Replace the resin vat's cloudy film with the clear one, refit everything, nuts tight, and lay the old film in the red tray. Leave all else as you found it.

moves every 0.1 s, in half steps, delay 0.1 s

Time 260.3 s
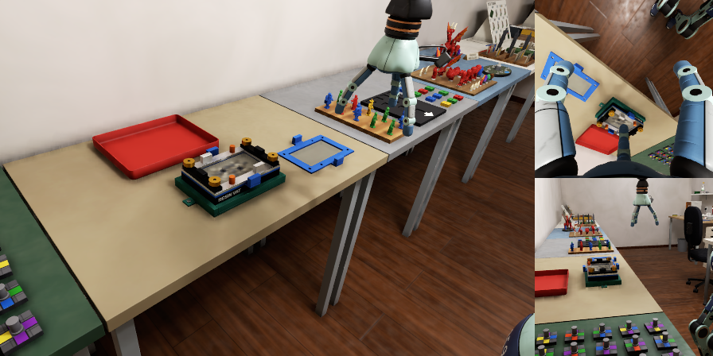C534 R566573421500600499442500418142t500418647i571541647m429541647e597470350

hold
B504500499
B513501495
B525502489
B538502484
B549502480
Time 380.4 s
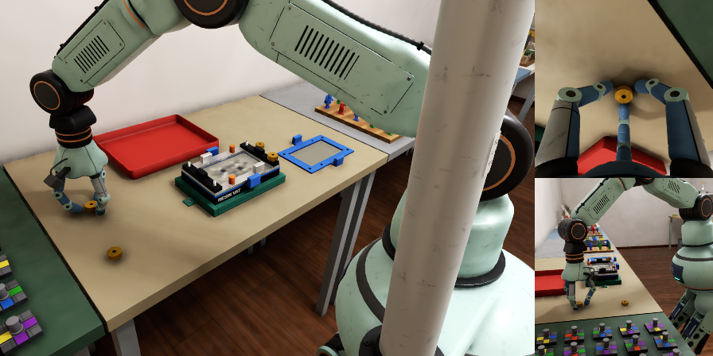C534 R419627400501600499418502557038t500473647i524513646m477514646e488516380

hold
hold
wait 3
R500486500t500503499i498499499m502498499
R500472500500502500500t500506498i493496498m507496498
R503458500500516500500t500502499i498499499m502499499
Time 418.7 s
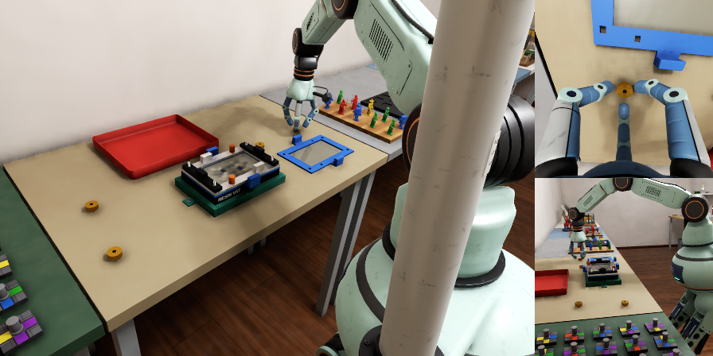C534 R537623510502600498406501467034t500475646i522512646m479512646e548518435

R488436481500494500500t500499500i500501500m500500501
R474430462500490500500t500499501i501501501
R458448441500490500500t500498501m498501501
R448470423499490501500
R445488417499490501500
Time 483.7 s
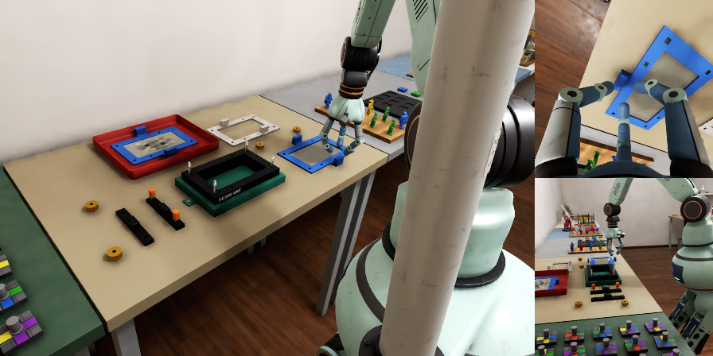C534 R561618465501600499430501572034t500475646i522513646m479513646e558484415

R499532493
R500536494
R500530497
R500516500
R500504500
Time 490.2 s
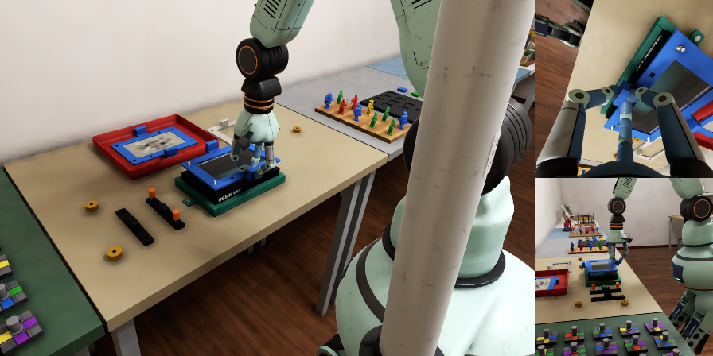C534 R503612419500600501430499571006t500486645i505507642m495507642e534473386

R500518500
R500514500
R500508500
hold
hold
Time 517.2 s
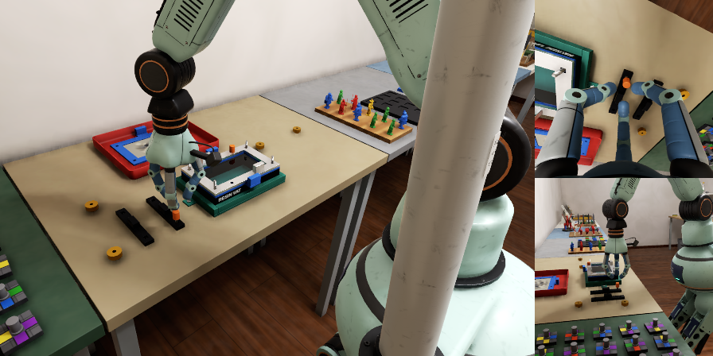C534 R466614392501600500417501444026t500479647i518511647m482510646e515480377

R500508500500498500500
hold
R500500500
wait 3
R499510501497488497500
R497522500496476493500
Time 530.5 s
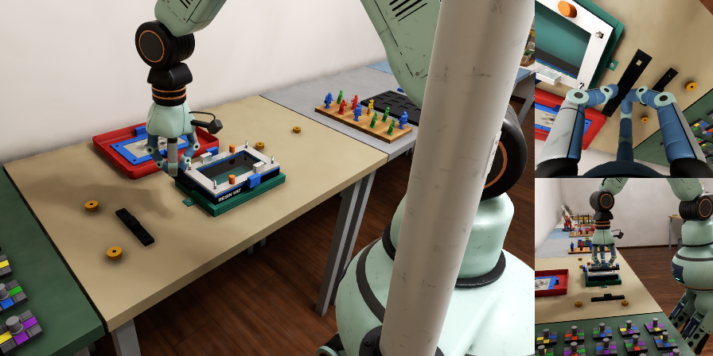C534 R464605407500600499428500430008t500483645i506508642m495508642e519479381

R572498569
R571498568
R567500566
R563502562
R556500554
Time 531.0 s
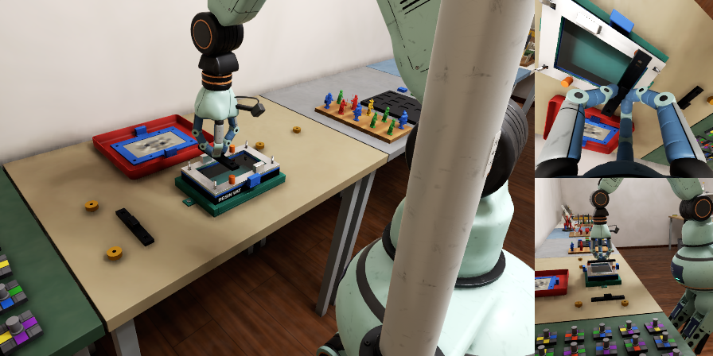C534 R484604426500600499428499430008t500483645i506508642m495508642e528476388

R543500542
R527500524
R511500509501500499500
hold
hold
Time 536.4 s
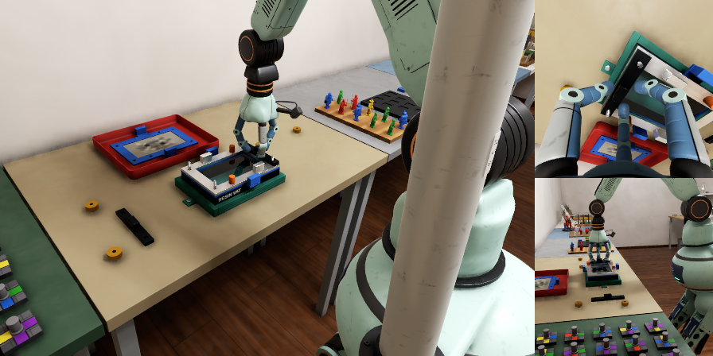C534 R505613447504600502427504431035t500475647i522513647m478513647e532481400

R497472497
R487470485
R471476470
R448484450
R432494435499498501500
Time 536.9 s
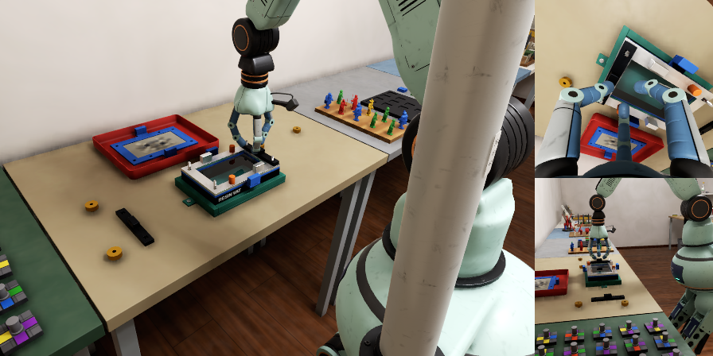C534 R500607442504600503427505431035t500475647i522513647m478513647e533478396

R425498428
R422500425499500501500
R422500425497500503500
R424500426
R422500425
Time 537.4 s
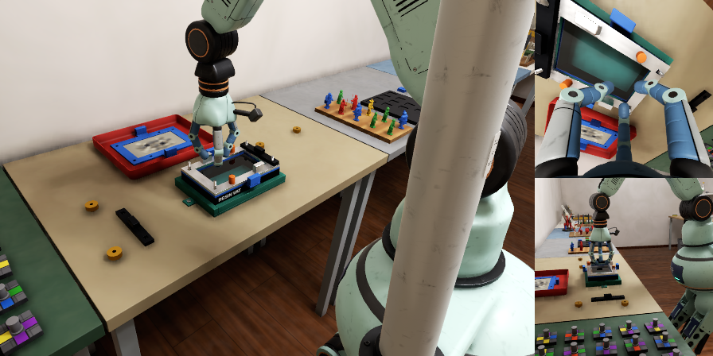C534 R480606422503600502428503431035t500475647i522513647m478513647e525478387

R422502425497500503500
R424502426
R424500426
R422502425
R425508428497500503500
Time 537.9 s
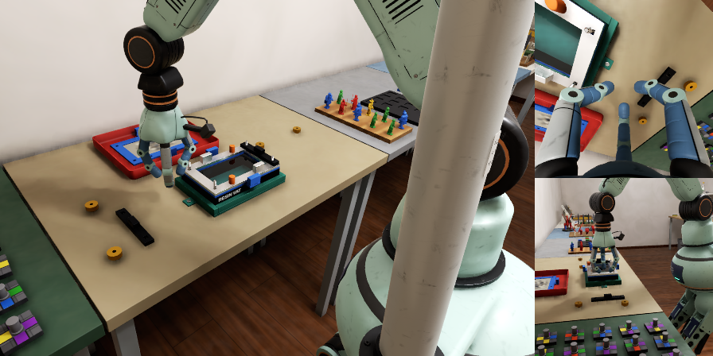C534 R458607401502600501428502431035t500475647i522513647m478513647e515481379

R434526435
R445544447
R465552467
R484550485498498504500
R497530497
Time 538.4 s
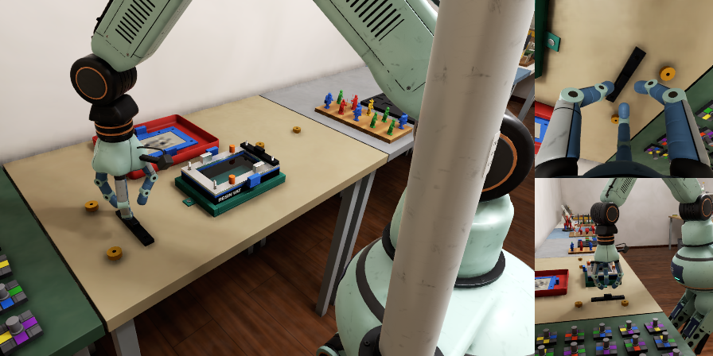C534 R444617387502600500428501431035t500475647i522513647m478513647e503490374

hold
R501500499500500500500
hold
R500500500
hold
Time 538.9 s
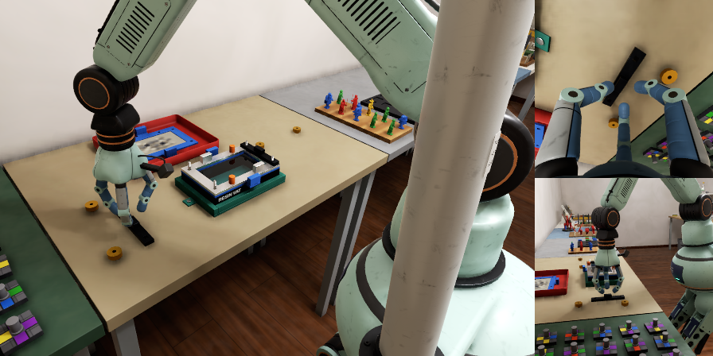C534 R444619387501600500428500430035t500475647i522513647m478513647e501492374

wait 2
R501514501500502500500
R500528503
R500532503
R501526501
R501516499
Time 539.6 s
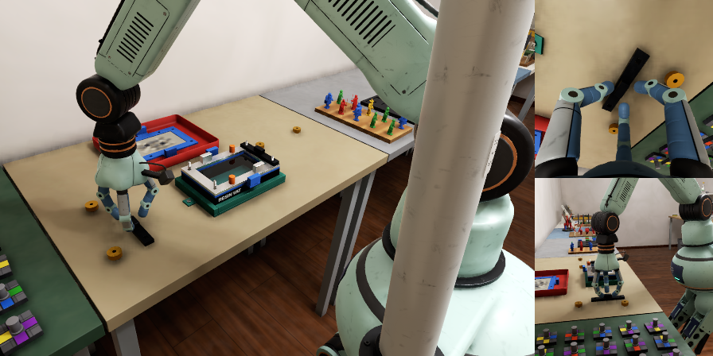C534 R444624387501600499428500431035t500475647i522513647m478513647e499495375

hold
R500500500
hold
Rt500507500i494496500m506496500
Rt500513500i489493500m511493500
Rt500512500i489493500m511493500
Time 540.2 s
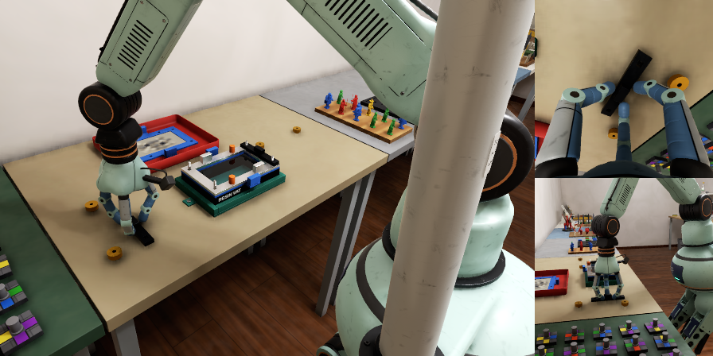C534 R444626387500600500428500431028t500479647i519511647m481511647e498496375

Rt500504498i495497497m505497497
Rt500513491i485489489m514490489
Rt500522485i476483480m523483480
Rt500526483i476481479m524481479
Rt500527484i483481484m517483486
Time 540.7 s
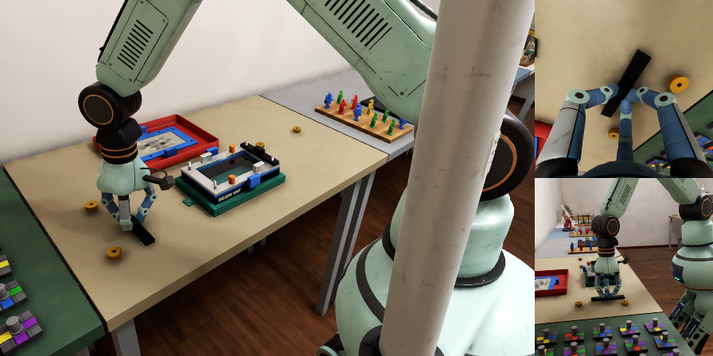C534 R444626387501600499428500431008t500484646i505508642m494508642e498496375

Rt500527484i485482486m516483487
Rt500525485m515482487
hold
R500496500i486481485m514481486
R500484500
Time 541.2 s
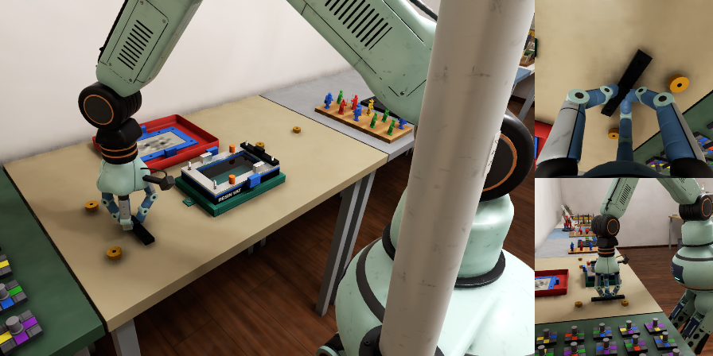C534 R444626387501600500428500431008t500484646i505507642m494508642e498496375

R500468500t500526484i487480486m514481487
R501446501
R507430507i488480486m512481487
R524426524
R544430544t500527483i488480487m511480488
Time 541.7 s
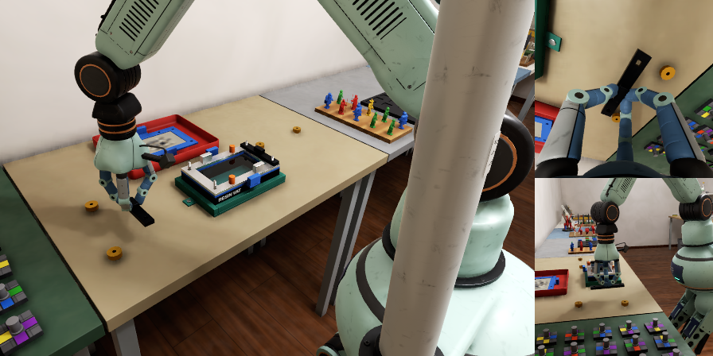C534 R445612388500600500428500431007t500483646i506507643m494507642e504489374

R560454559
R566480562i489480488
R555494553500498497500t500528483i490480488m510480489
R541498541
R521500521t500528482i491479488m509480489
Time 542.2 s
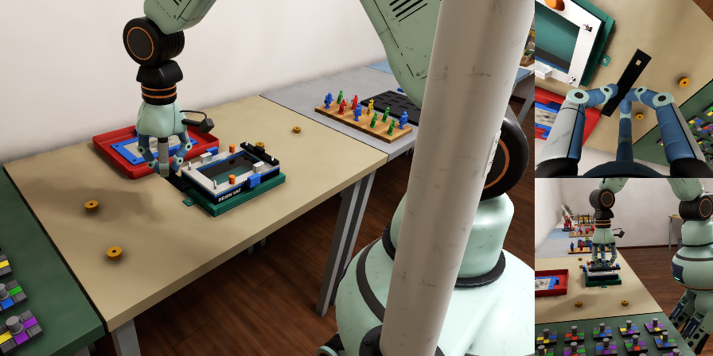C534 R460604403501600499428500430007t500483646i506507643m494507643e517479379

R507500507
Ri492479488m508479489
hold
Ri493479489m507479490
hold
hold
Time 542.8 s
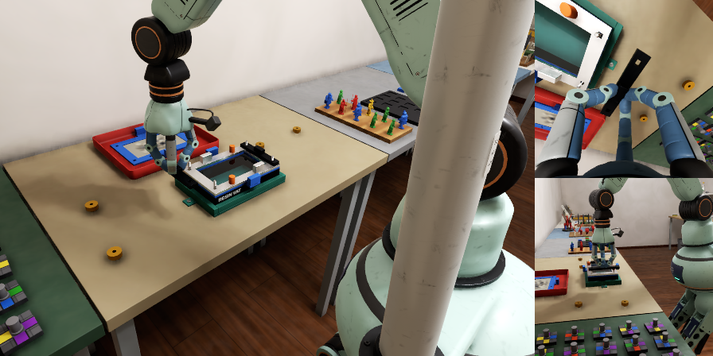C534 R462604405501600499428500430007t500482646i506506643m494506643e518479380

R513500512
R527500527501502499500t500530481i494479489m506479490
R539500538
R544502544
R539508538501500499500
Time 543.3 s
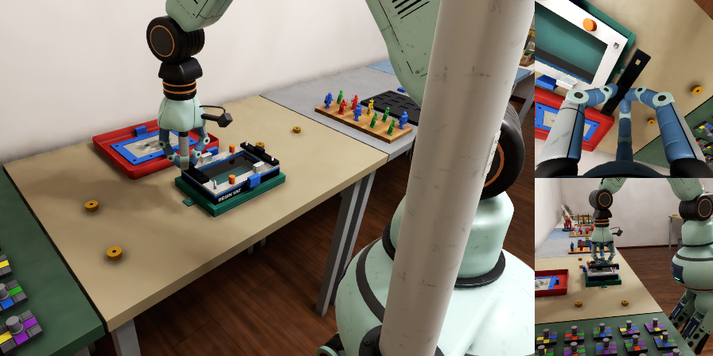C534 R468604411502600500428501431007t500482646i506506643m494506643e520478382

R527516527
R512514513
R503510503501502499500
R500508500
R500508500
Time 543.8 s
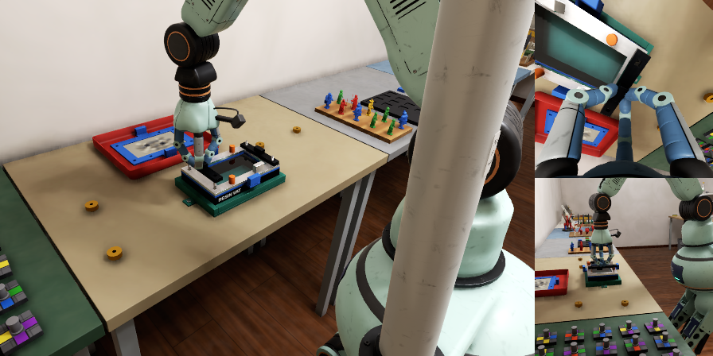C534 R473607416503600501427502431007t500482646i506506643m494506643e521479385

R500508500
R500508500
Rt500530479i495479490
hold
hold
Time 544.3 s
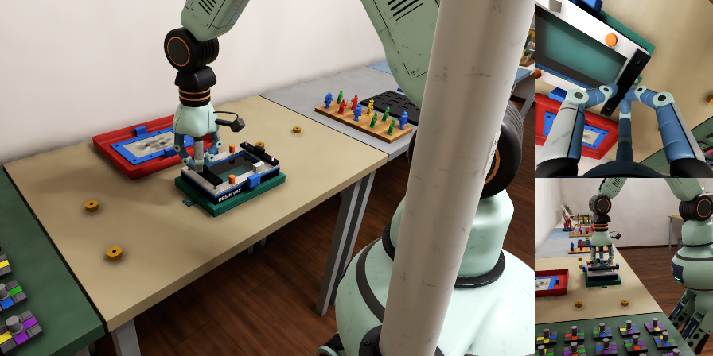C534 R473609416503600501427502432007t500482646i506506643m494506643e520480385

hold
hold
R499510499
R500518500
R500518500
R500514500t500531480m505480491
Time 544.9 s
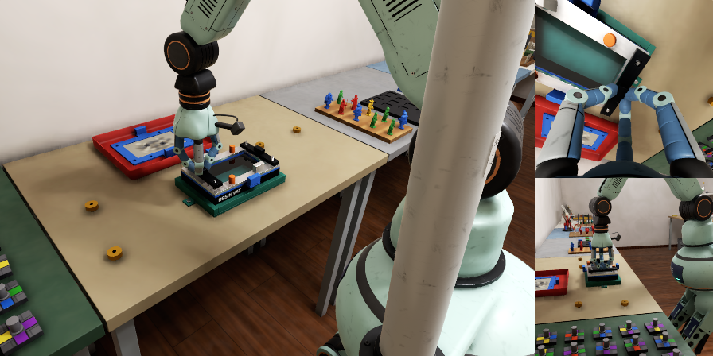C534 R473611416503600501427502432007t500482646i506506643m494506643e519481386

hold
R500502500
hold
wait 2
Rt500517491i496491496m504491496
Rt500499500i499500500m501500500
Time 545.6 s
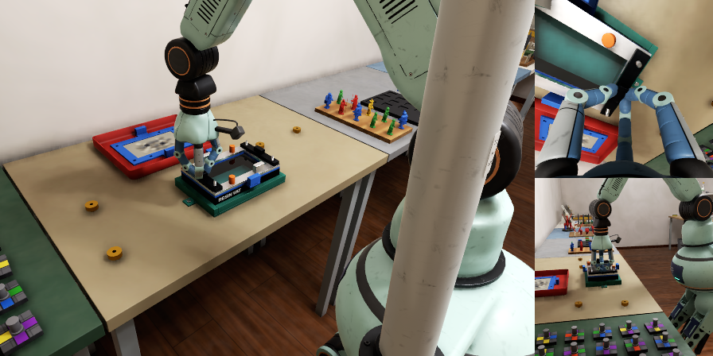C534 R473613416503600501427502432007t500482646i506506643m494506643e518482387

Rt500498500i502501500m498501500
Rt500496500i504502500m496502500
Rt500495500i510504501m491504501
Rt500494500i512505502m488505502
Rt500498501i510504503m490504503
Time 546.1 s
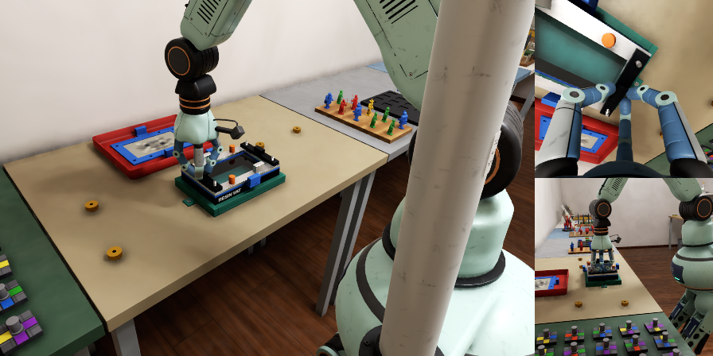C534 R473613416503600501427502432017t500477646i510508643m489509643e518482387

Ri506502502
Rt500501500i503501501m497501501
Rm498500501
hold
Ri501500500
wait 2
R500486500t500502499i497498499m504498498
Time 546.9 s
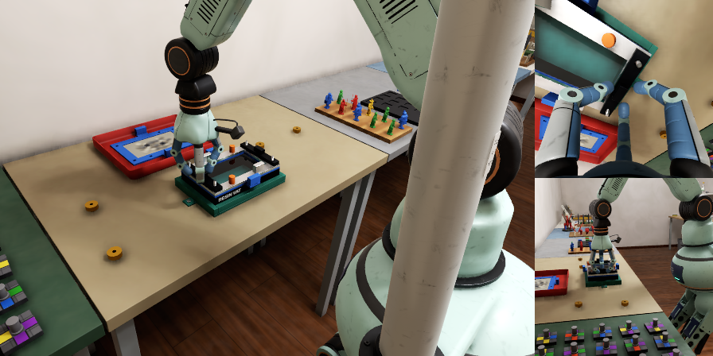C534 R473613416503600501427502432034t500475646i521512646m478512647e518482387

R499474496500498500500t500507498i491495497m510494496
R490472482500490500500t500503499i497498499m504498499
R478476466500478500500t500498501i503501501m497502501
R461484444497464500500i505503502m494503502
R449492425497454500500
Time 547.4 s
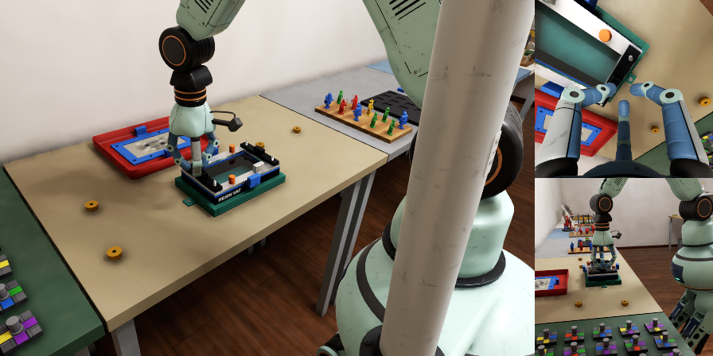C534 R471607412502600501433502426025t500478645i517510645m483510645e520479383

R443498414499448501500m498501501
R443500412499444501500
R443500412499444501500
R443502412499446501500
R443506414497446503500
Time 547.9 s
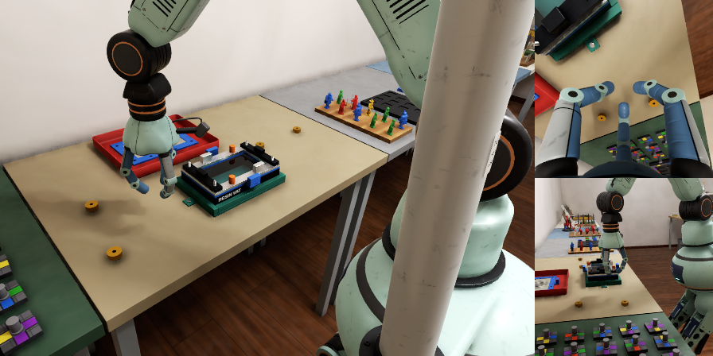C534 R456606389502600501477501403032t500476646i521512646m479512647e513480374

R445516417497446503500
R453540429499446501500
R466562447499450501500
R482564471499460501500
R494550490499472501500
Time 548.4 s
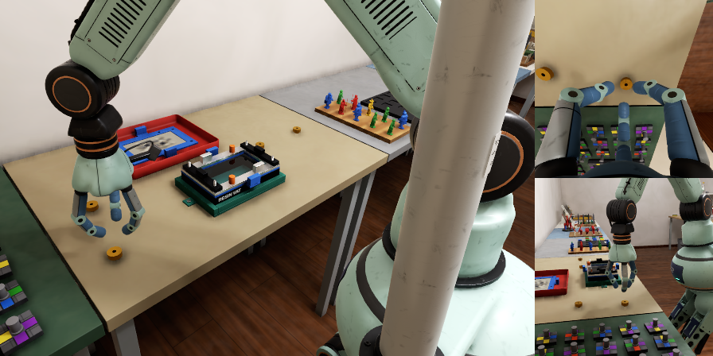C534 R443615369501600500527500404032t500476646i521512646m479512647e502488366

R499528499499484501500
hold
hold
hold
hold
hold
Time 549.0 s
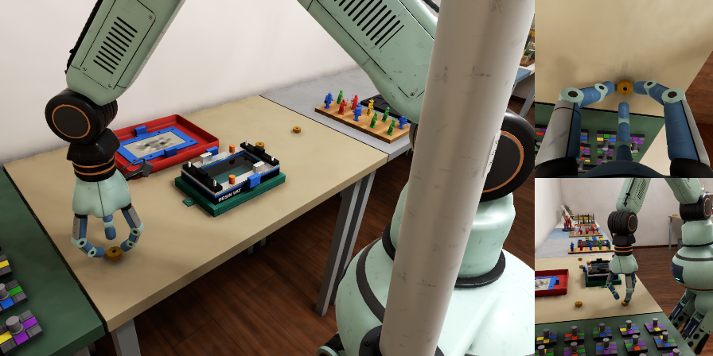C534 R442622367501600499540499408032t500476646i521512646m479512647e498492366

hold
R501512499500498500500
R503524497
R501526499500498500500
R500520500
R500512500
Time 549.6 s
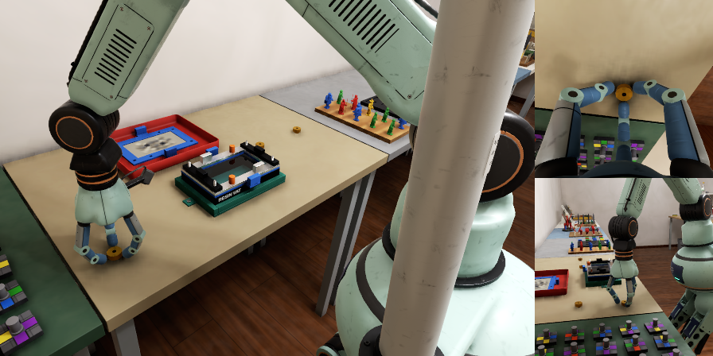C534 R442626367501600499542499409032t500476646i521512646m479512647e496495366

hold
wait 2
Rt500505500i496498500m504498500
hold
Rt500505500i496498500m505498500
Rt500505500i496498500m505497500
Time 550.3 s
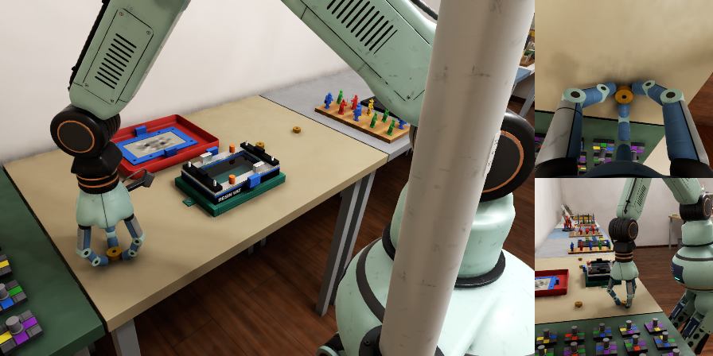C534 R442627367501600499542499409026t500479647i518511646m481511647e496495366

Rt500503500i496497500
Rt500502499i497498499m503498499
Rt500507497i491494495m509494495
Rt500512494i485491491m515491491
Rt500513493i484491490m516491490
Ri485492492
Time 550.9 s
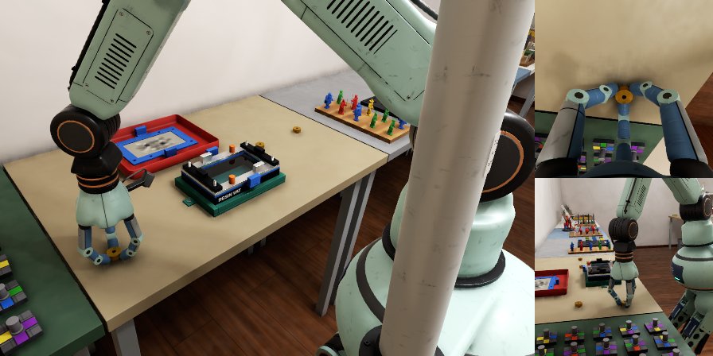C534 R442627367501600499542499409020t500482647i516509646m484509647e496495366

Rt500512494i485492492
hold
hold
R500486500
R500468500
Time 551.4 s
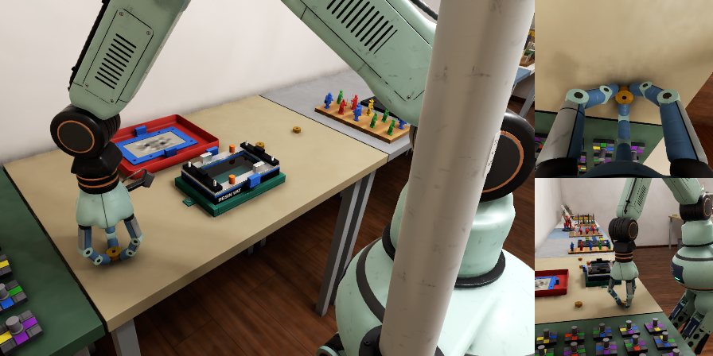C534 R442627367501600499541499409019t500483646i515509646m485509646e496496366

R501450501500496500500
R504436504500492500500
R516428518500488500500
R532426533500486500500
R549446550500486500500
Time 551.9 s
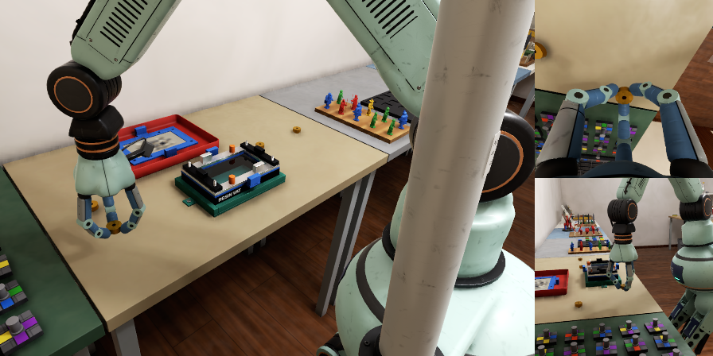C534 R444611370500600499548499412019t500483646i515509646m485509646e504486366

R564470563501486499500
R571488571501486499500
R572496572500484500500
R571500571500484500500
R572500572500486497500
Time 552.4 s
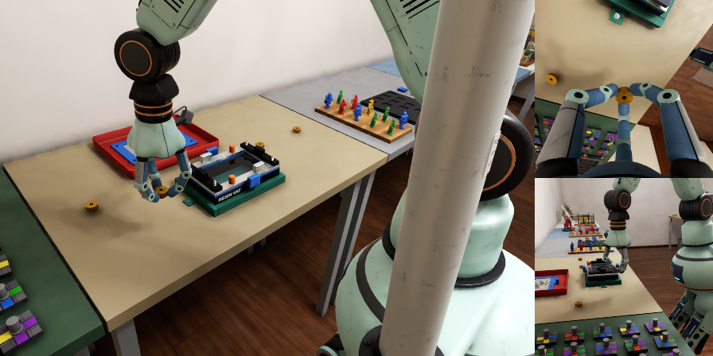C534 R462605388500600499560499420019t500483646i515509646m485509646e517477372

R570500569501486499500
R563500565501488499500
R551500551501490499500
R538500536501492499500
R520500520
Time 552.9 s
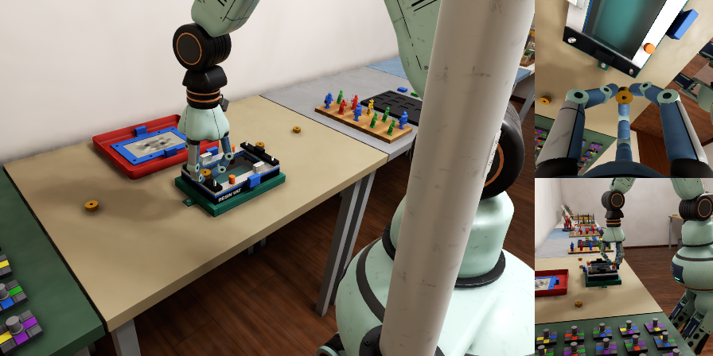C534 R479605404500600499569499427019t500483646i515509646m485509646e526473379

hold
hold
hold
hold
hold
Ri485493492
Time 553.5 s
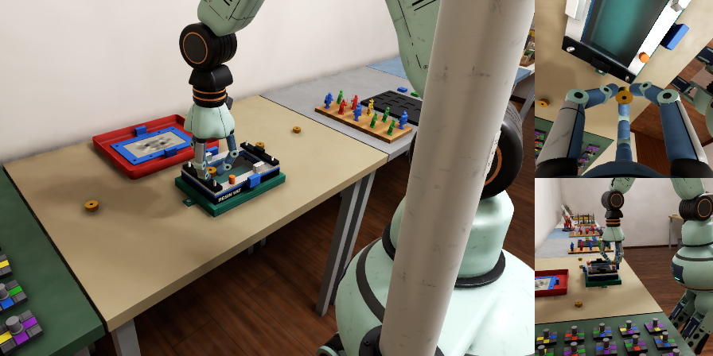C534 R481605406501600499569499428019t500483646i515509646m485509646e527473380

hold
hold
R507502507500498500500
R512506513500496500500
R511514512499496501500
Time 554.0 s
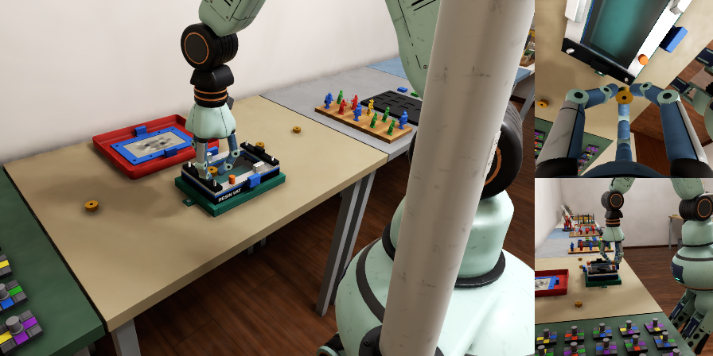C534 R482605407501600499570499428019t500483646i515509646m484509646e527473380

R507518507
R501514504500498500500
R500508500
R500508500
R500512500
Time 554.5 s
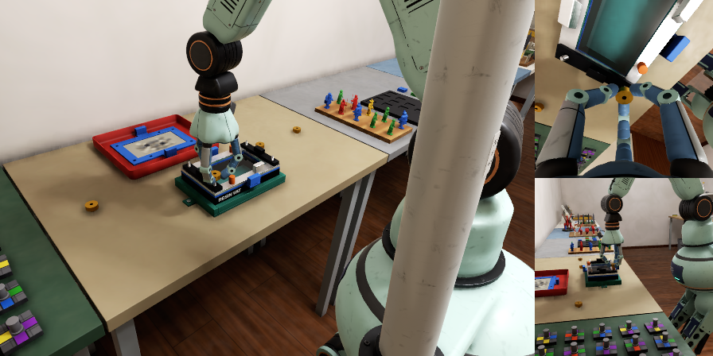C534 R483609408500600499571499430019t500483646i515509646m484509646e526475382

R500514500
R500512500
R500508500
hold
hold
hold
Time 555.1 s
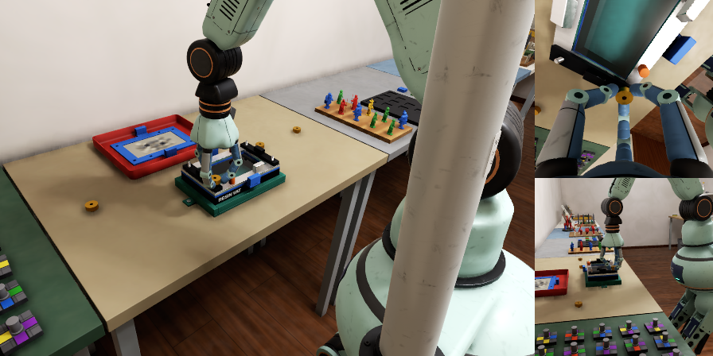C534 R483611408500600499571499430019t500483646i515509646m484509646e524476383

hold
R500502500500550500500
R500504500499600501500
R500504500499614501500
R500502500500618500500
R500502500500620500500
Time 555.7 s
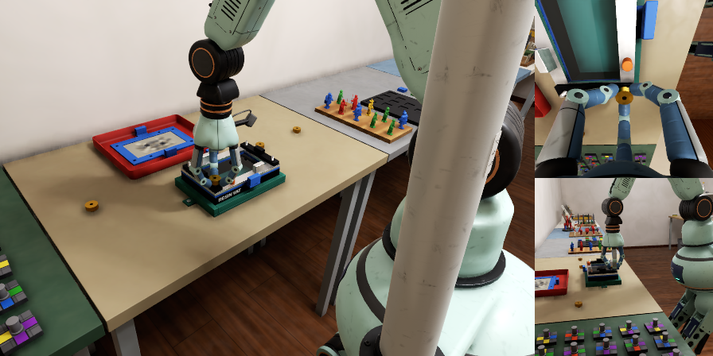C534 R483611408499600499510499401019t500483646i516508646m485509646e525476383

R500504500500620500500
R499504499500620500500t500511495i483494492
R499502499500620500500
R499502499500618500500
R499502499500620500500
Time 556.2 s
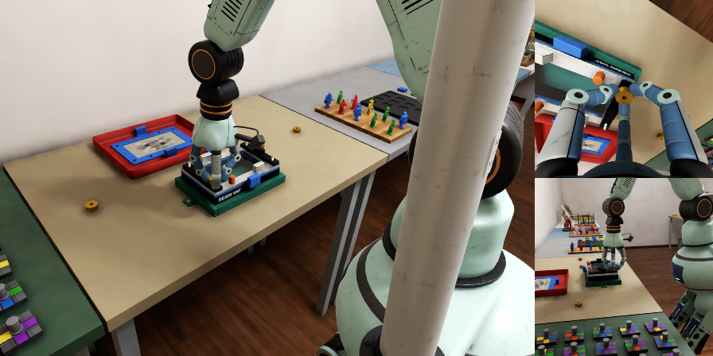C534 R483611408500600501415500447019t500483646i516508646m485509646e525476383

R500502500499620501500
R500502500499620501500
R499502499500620500500
R497502500500620500500
R499502501500618500500
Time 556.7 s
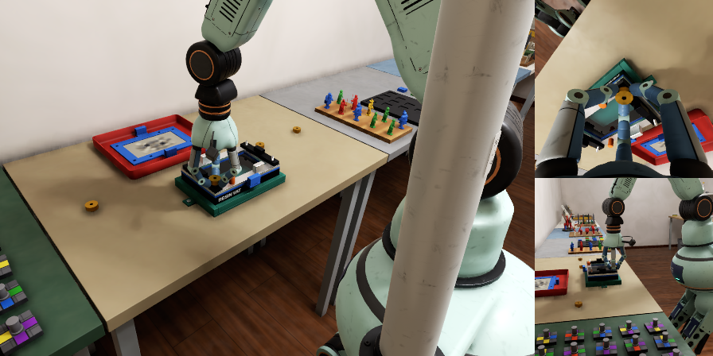C534 R483612408501600501416500554019t500483646i515509646m485509646e524476382

R499502501500620500500
R499502501500620500500
R499502501500620500500
R500502500500620500500
R500502500500620500500
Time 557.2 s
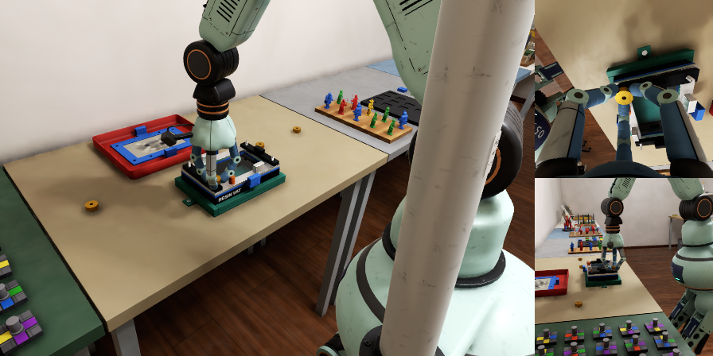C534 R483612408502600500512500599019t500483646i515509646m485509646e524476383

R500502500500618500500
R500502500500616500500i483495492m515490492
R500502500500620500500
R501502501500616500500
R501502501500618500500
